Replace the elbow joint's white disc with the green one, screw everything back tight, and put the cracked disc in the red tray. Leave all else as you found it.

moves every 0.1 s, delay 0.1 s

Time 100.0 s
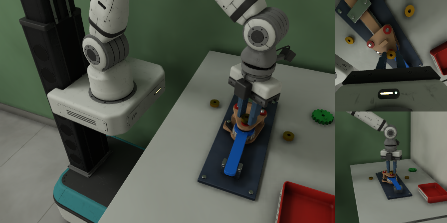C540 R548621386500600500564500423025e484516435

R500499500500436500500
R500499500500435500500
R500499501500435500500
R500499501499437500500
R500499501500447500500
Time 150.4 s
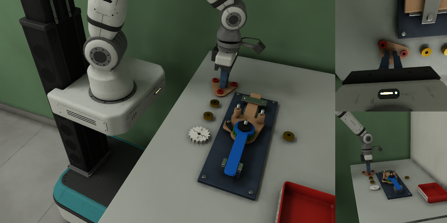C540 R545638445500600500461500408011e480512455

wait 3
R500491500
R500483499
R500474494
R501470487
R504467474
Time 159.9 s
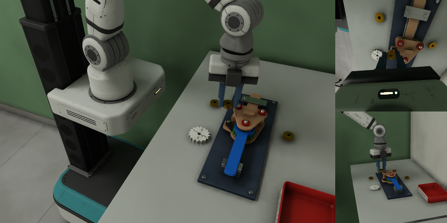C540 R542619393499600501600501505025e478514440

R518500480500449499500
R511500487500462499500
R505500494500479499500
R502499498499492500500
hold
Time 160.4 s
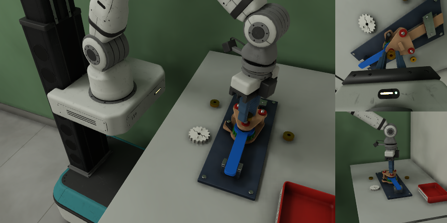C540 R548619386500600501575499566025e483516436

hold
hold
R499501501
R500502501
R500504500
R500505500500504500500
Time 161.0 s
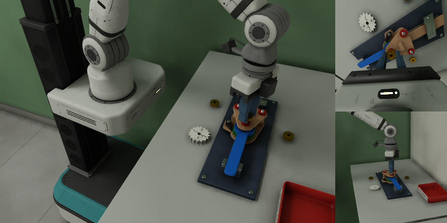C540 R548620386500600500575500566025e483516436

R500504500500524500500
R501502500500547499500
R500501500500562499500
R500501500500565499500
R500501500500565499500
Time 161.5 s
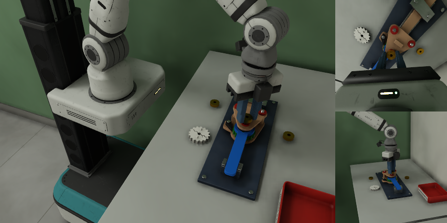C540 R548621386500600500598500519025e484516435

R500501500500565499500
R500501500500565499500
R500501500500565500500
R500501500500565500500
R500501499500565499500
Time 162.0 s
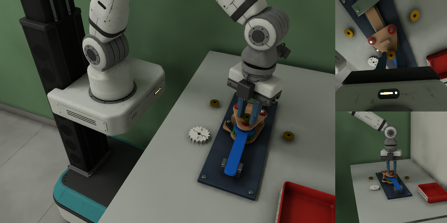C540 R548621386500600500560501420025e484517435

R500501500499564500500
R500501500499564500500
R499501500500565500500
R499501500499565499500
R499501500499565500500
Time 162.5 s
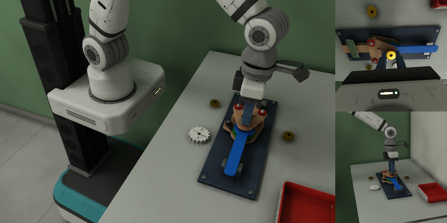C540 R548621386500600501455500411025e484517435

R499501500500565500500
R499501500500565500500
R499501500500565500500
R499500500500565500500
R499500500500565500500
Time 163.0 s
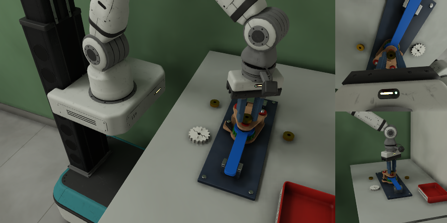C540 R548621386500600500401500513025e484516435

R500500501500565500500
R500499501500564500500
R500499501500564499500
R500498501499565499500
R500498501499565500500
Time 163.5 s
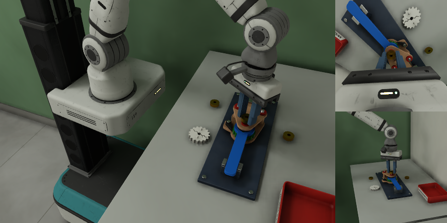C540 R548621386500600501468499595025e484516435

R500497501500561500500
R500497500500545500500
R500497500499526500500
R500497500499510500500
hold
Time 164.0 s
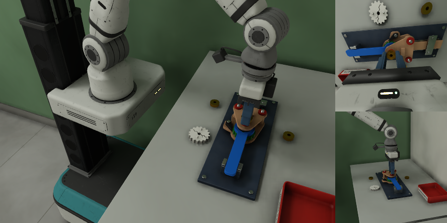C540 R548621386500600500543500590025e484516435

hold
R500497500500500500510
R500497500500500500509
hold
hold
R500501501500496500500
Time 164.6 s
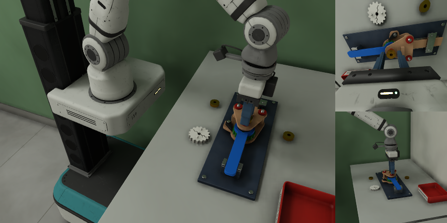C540 R548620386500600500544500590034e484516435

R500501501500476500500
R499500500500453500500
R499500500500439500500
R500500500500436500500
R500500500500435500500
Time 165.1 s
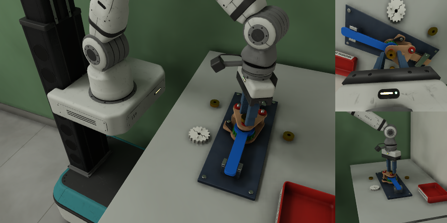C540 R548621386500600500470500595034e483516436

R500500500500435500500
R500500500500435500500
R500500500500436500500
R500500500500436501500
R500501500500436501500
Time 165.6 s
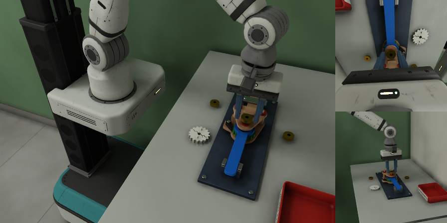C540 R548621386500600500401500515034e484516436

R500500500500435500500
R500500499500435500500
R499500499500436500500
R500500500500436501500
R500500500500436500500
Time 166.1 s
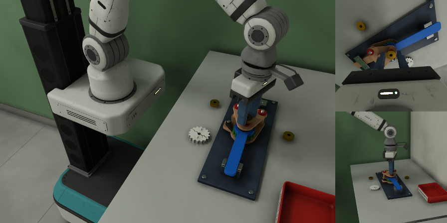C540 R548621386500600500443500418034e484516435

R500500500500435500500
R500500500500435500500
R500500500500435501500
R500500500500436500500
R500500500500436500500
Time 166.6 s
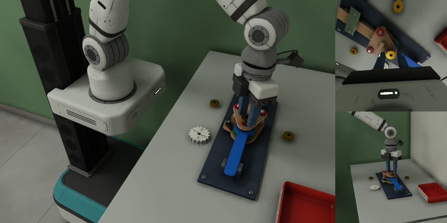C540 R548621386500600500549500413034e484516435

R499500500500436500500
R500500500500435500500
R500500500500435500500
R500500500500438500500
R500500501500453500500
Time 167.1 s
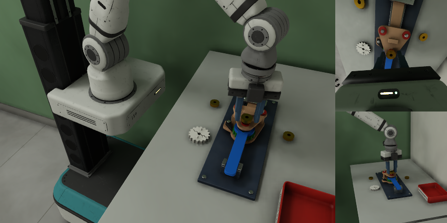C540 R548621386500600500600500495034e484516435

R500500500500470500466
R500500500500486500500
hold
hold
hold
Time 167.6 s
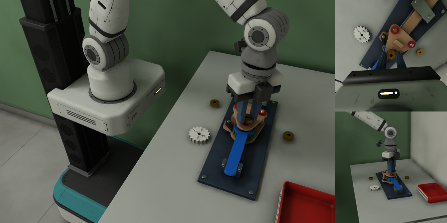C540 R548621386500600500595500532025e484516435

hold
R500500500500504500500
R500500500500525500500
R500500500500548500500
R500500500500561500500
R500500500500564500500
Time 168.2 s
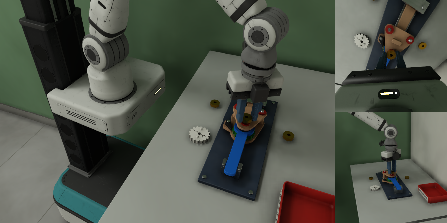C540 R548621386500600500600500501025e484516435

R500500500500565500500
R500500500499565500500
R500500500499564500500
R500500500500564500500
R500500500500565500500
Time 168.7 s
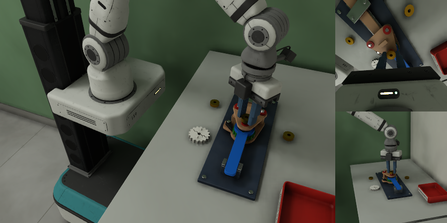C540 R548621386500600500545500411025e484516435

R500500500500565500500
R500500500499564500500
R500500500499564500500
R500500500500565499500
R500500500499565500500
